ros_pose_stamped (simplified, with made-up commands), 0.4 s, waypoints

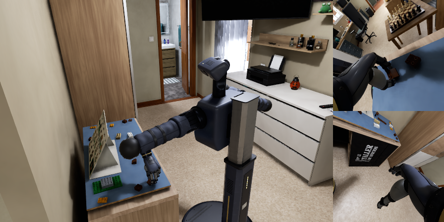R 388 -334 935, 0 0 -100, 86 50 0, 96, tips 15 -12 123, 21 106 124, 4 106 125, -13 107 122, -28 104 102. L 197 391 798, 0 0 -100, 99 -13 0, 29, tips 16 -21 125, 24 -66 126, 6 -64 126, -10 -40 66, -21 -39 60. Base. Camera -677 967 1681, 71 -58 -40, -65 -76 -5
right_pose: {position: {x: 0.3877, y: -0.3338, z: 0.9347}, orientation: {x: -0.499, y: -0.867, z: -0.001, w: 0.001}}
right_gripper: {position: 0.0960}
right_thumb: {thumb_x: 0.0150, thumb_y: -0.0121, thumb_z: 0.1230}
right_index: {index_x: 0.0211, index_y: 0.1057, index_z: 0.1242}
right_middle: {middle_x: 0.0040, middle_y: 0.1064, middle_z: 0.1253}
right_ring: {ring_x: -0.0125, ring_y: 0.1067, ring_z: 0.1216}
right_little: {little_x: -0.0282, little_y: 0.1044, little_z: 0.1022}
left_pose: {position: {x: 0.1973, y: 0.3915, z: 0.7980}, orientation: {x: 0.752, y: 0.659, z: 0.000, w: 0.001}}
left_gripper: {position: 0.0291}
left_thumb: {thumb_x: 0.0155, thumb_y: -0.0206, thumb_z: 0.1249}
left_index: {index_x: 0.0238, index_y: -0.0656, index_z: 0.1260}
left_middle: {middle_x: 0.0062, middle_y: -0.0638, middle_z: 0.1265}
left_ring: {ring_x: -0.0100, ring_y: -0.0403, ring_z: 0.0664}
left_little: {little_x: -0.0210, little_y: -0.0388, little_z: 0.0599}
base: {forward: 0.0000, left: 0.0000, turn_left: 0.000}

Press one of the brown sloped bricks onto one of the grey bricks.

right_pose: {position: {x: 0.3878, y: -0.3337, z: 0.9347}, orientation: {x: -0.499, y: -0.867, z: -0.001, w: 0.001}}
right_thumb: {thumb_x: 0.0149, thumb_y: -0.0120, thumb_z: 0.1231}
right_index: {index_x: 0.0211, index_y: 0.1056, index_z: 0.1242}
right_ring: {ring_x: -0.0126, ring_y: 0.1067, ring_z: 0.1216}
left_pose: {position: {x: 0.1964, y: 0.4009, z: 0.8220}, orientation: {x: 0.735, y: 0.678, z: 0.000, w: 0.001}}
left_gripper: {position: 0.0108}
left_thumb: {thumb_x: 0.0196, thumb_y: -0.0600, thumb_z: 0.1098}
left_index: {index_x: 0.0218, index_y: -0.0477, index_z: 0.1199}
left_middle: {middle_x: 0.0052, middle_y: -0.0444, middle_z: 0.1174}
left_ring: {ring_x: -0.0100, ring_y: -0.0403, ring_z: 0.0634}
left_little: {little_x: -0.0211, little_y: -0.0388, little_z: 0.0567}
